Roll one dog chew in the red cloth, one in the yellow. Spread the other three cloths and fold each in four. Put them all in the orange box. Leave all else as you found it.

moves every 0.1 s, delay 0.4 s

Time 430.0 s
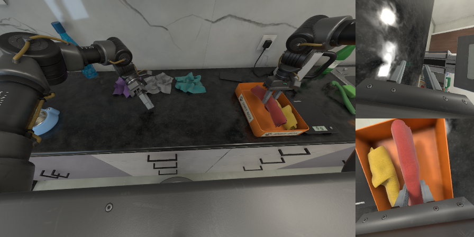C556 R617613353501598480400499495029e628520311 L472611342554559440503427432046e413543327 E497556

R500506501
R501506500
R502506500
R502505501
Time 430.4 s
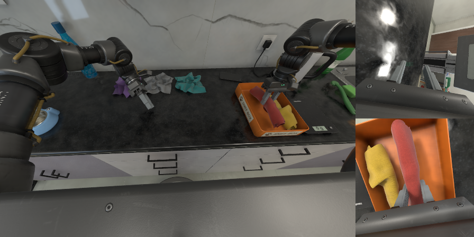C556 R617616354501598480400499495029e627522312 L472611342554559440503427432046e413543327 E497556

R503504501e501507502
R503504501e501509503
R504505500e502507501
R504505500500500500500e501505501
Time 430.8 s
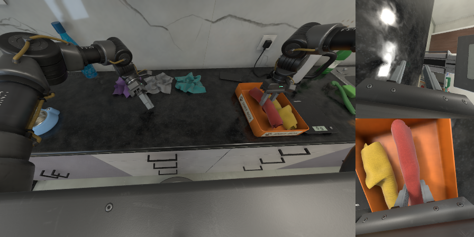C556 R618619354501598480400499495029e627523313 L472611342554559440503427432046e413543327 E497556

R505504500
R504504500500500499500
R504504500
R504505500
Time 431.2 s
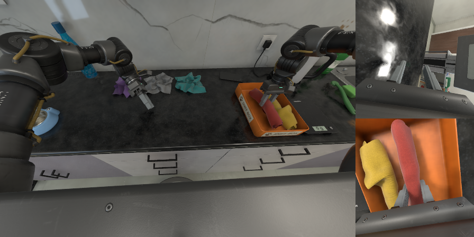C556 R619621354501598479400499495029e628526313 L472611342554559440503427432046e413543327 E497556

R504504500
R504504500500500499500
R504504500500500498500
R505504500
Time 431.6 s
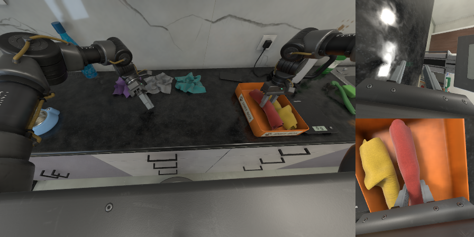C556 R621622354501598479400500495029e628527314 L472611342554559440503427432046e413543327 E497556

R505504500500500498500
R505504500
R504504500500500498500
R505504500
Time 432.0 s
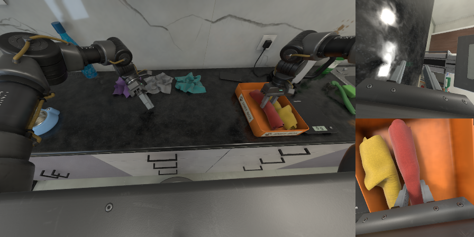C556 R622624355503598479400502495029e628528314 L472611342554559440503427432046e413543327 E497556

R504503500500500498500
R503502500
hold
hold
